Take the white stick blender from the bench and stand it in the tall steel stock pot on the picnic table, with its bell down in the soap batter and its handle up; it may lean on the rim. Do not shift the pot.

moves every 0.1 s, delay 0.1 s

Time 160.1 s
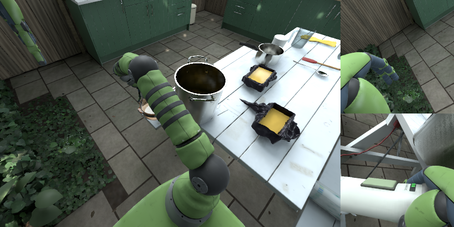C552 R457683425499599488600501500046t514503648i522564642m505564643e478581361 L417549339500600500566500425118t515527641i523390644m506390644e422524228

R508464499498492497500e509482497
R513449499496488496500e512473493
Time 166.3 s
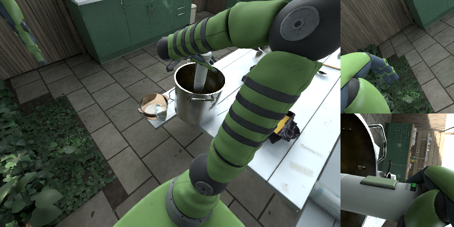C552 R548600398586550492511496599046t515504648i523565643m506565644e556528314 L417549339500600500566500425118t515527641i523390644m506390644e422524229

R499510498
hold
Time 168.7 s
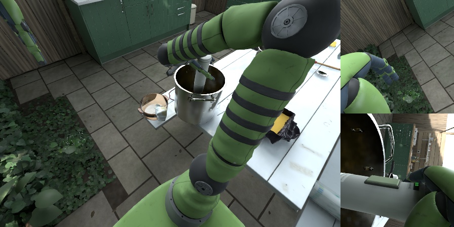C552 R548605398586550492511496599114t515474641i523603644m506603644e553527315 L416549339500600500566500425118t515527641i523390644m506390644e422524229

R493494501t500504501
R486490503t500504501
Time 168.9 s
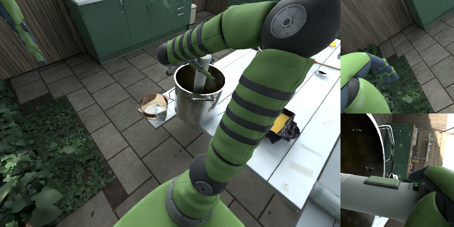C552 R547604399586550492511496599112t515476642i523603644m506603644e553527316 L416549339500600500566500425118t515527641i523390644m506390644e422524229

R478484505
R469477506
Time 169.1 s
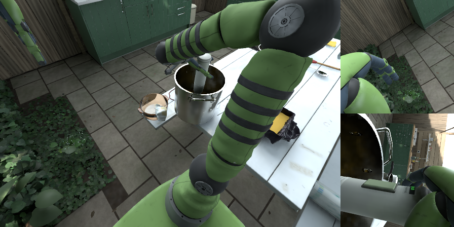C552 R545603399586550492511496599109t516479643i523603644m506603644e552527316 L416549339500600500566500425118t515527641i523390644m506390644e422524229

R461469506
R455461505
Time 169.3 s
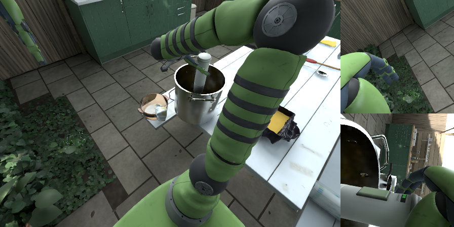C552 R541600400586550492511496599108t516479643i523603644m506603644e550527317 L416549339500600500566500425118t515527641i523390644m506390644e422524229

R453455504
R455453503
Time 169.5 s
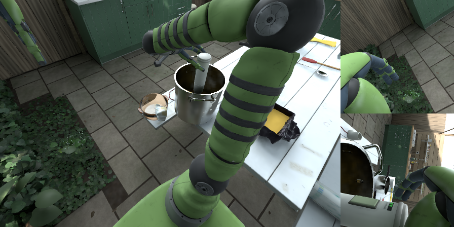C552 R534594402586550492511496599108t516479643i523603644m506603644e547527318 L416549339500600500566500425118t515527641i523390644m506390644e422524229

R461455502
R471464500
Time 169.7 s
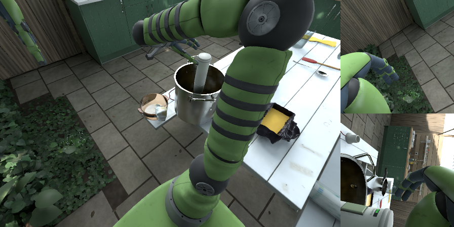C552 R527586402586550492511496599108t516479643i523603644m506603644e543527319 L416549339500600500566500425118t515527641i523390644m506390644e422524229

R480473499
R489484499
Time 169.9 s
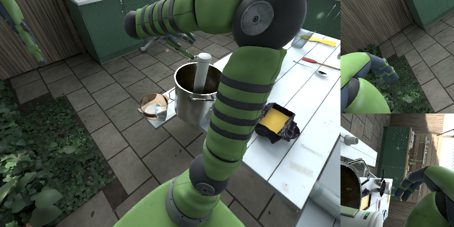C552 R523582403586550492511496599108t516479643i523603644m506603644e541527319 L417549339500600500566500425118t515527641i523390644m506390644e422524229

R495491499
hold
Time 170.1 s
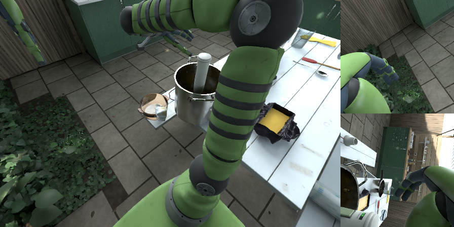C552 R520578403586550492511496599108t516479643i523603644m506603644e540526320 L417549339500600500566500425118t515527641i523390644m506390644e422524229

hold
hold
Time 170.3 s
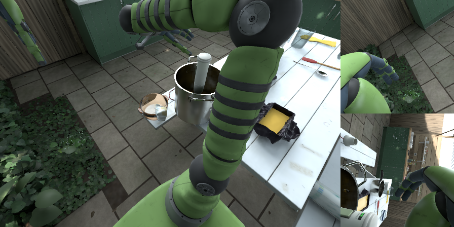C552 R520578403586550492511496599108t516479643i523603644m506603644e539526320 L417549339500600500566500425118t515527641i523390644m506390644e422524229

hold
hold
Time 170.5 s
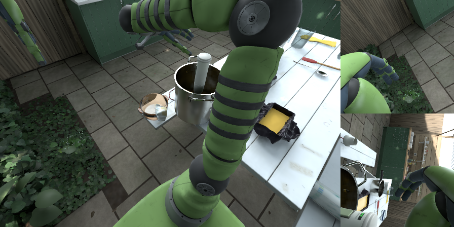C552 R520578403586550492511496599108t516479643i523603644m506603644e539526320 L417549339500600500566500425118t515527641i523390644m506390644e422524229

hold
hold
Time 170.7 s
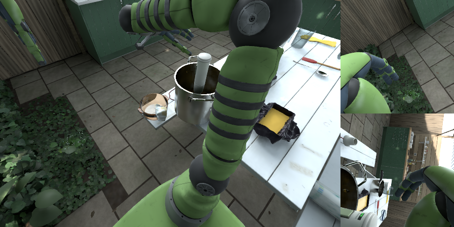C552 R520578403586550492511496599108t516479643i523603644m506603644e539526320 L417549339500600500566500425118t515527641i523390644m506390644e422524229

hold
hold
